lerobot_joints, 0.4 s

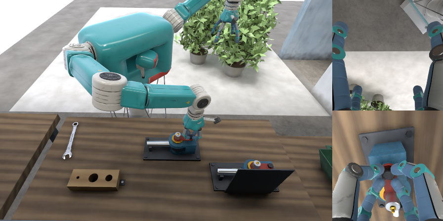R joints 96 31 -92 80 102 -74 162, 498 -72 110, 0 1 -100, -12 -99 0, 19, tips 0 -16 122, 15 0 122, 0 16 122, -15 0 122. L joints 143 100 -114 121 -57 98 -46, 309 372 349, 0 0 -100, 0 -100 0, 126, tips 0 73 123, 73 0 123, 0 -73 123, -73 0 123. Torso joints 461. Base. Camera 758 -487 727, -50 50 -70, 70 72 1
{"right_j1.pos": 95.8, "right_j2.pos": 31.5, "right_j3.pos": -92.3, "right_j4.pos": 80.0, "right_j5.pos": 102.1, "right_j6.pos": -73.8, "right_j7.pos": 162.0, "right_grip.pos": 15, "right_thumb_x.pos": 0.0, "right_thumb_y.pos": -15.8, "right_thumb_z.pos": 122.1, "right_index_x.pos": 15.4, "right_index_y.pos": 0.0, "right_index_z.pos": 122.1, "right_middle_x.pos": 0.0, "right_middle_y.pos": 16.5, "right_middle_z.pos": 122.1, "right_ring_x.pos": -15.0, "right_ring_y.pos": 0.0, "right_ring_z.pos": 122.0, "left_j1.pos": 143.1, "left_j2.pos": 100.0, "left_j3.pos": -114.4, "left_j4.pos": 121.2, "left_j5.pos": -56.9, "left_j6.pos": 98.3, "left_j7.pos": -45.9, "left_grip.pos": 100, "left_thumb_x.pos": 0.0, "left_thumb_y.pos": 72.7, "left_thumb_z.pos": 123.1, "left_index_x.pos": 72.8, "left_index_y.pos": 0.0, "left_index_z.pos": 123.1, "left_middle_x.pos": 0.0, "left_middle_y.pos": -72.8, "left_middle_z.pos": 123.1, "left_ring_x.pos": -72.8, "left_ring_y.pos": 0.0, "left_ring_z.pos": 123.1, "t1.pos": 461.0, "forward.pos": 0.0, "left.pos": 0.0, "turn_left.pos": 0.0}

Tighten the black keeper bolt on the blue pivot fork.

{"right_j1.pos": 94.1, "right_j2.pos": 31.6, "right_j3.pos": -89.5, "right_j4.pos": 80.2, "right_j5.pos": 99.6, "right_j6.pos": -76.0, "right_j7.pos": 119.0, "right_grip.pos": 18, "right_thumb_x.pos": 0.0, "right_thumb_y.pos": -17.4, "right_thumb_z.pos": 122.6, "right_index_x.pos": 17.9, "right_index_y.pos": 0.0, "right_index_z.pos": 122.5, "right_middle_x.pos": 0.0, "right_middle_y.pos": 18.2, "right_middle_z.pos": 123.1, "right_ring_x.pos": -17.7, "right_ring_y.pos": 0.0, "right_ring_z.pos": 122.6, "left_j1.pos": 143.1, "left_j2.pos": 100.0, "left_j3.pos": -114.4, "left_j4.pos": 121.2, "left_j5.pos": -56.9, "left_j6.pos": 98.3, "left_j7.pos": -45.8, "left_grip.pos": 100, "left_thumb_x.pos": 0.0, "left_thumb_y.pos": 72.7, "left_thumb_z.pos": 123.1, "left_index_x.pos": 72.8, "left_index_y.pos": 0.0, "left_index_z.pos": 123.1, "left_middle_x.pos": 0.0, "left_middle_y.pos": -72.8, "left_middle_z.pos": 123.1, "left_ring_x.pos": -72.8, "left_ring_y.pos": 0.0, "left_ring_z.pos": 123.1, "t1.pos": 461.2, "forward.pos": 0.0, "left.pos": 0.0, "turn_left.pos": 0.0}
